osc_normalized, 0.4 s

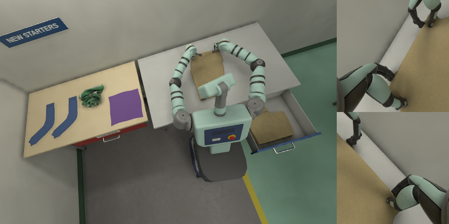R 773 -158 822, 3 0 -100, 100 6 3, 2, tips 12 35 103, 14 50 105, 4 50 104. L 768 38 816, -3 1 -100, -96 27 4, 56, tips 13 -5 105, 18 -74 105, 4 -74 105. Base. Camera -198 225 1986, 38 8 -92, -13 -98 -14

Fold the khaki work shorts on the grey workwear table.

[0.000, 0.000, 0.000, 0.000, 0.000, 0.000, 1.00, 0.000, 0.000, 0.000, 0.000, 0.000, 0.000, 0.000, 0.000, 0.000, 0.000, 0.000, -0.014, 0.000, 0.000, 0.000, -0.42, 0.001, 0.004, -0.006, 0.000, 0.000, 0.000, 0.000, 0.000, 0.000, 0.000, 0.000, 0.000]
